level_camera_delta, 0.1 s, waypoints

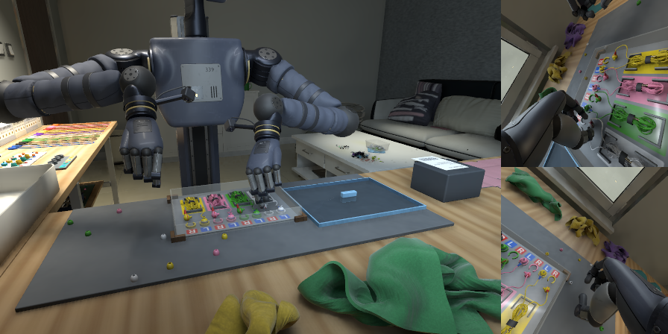R -193 219 573, 0 100 0, 30 0 -96, 11, tips 17 29 106, 17 66 108, 6 43 74, -10 40 66, -21 39 60. L 25 286 650, 16 99 -5, 32 0 95, 10, tips 15 -29 125, 15 -65 126, 7 -44 75, -10 -40 66, -21 -39 60. Base. Camera 324, -1 30 95, 100 2 0

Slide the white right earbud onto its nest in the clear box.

R500500500500501500501t500500500i499501501m500500500r500500500l500500500 L501509501500500500501t501500500i500500500m500500500l499500500 B500500501
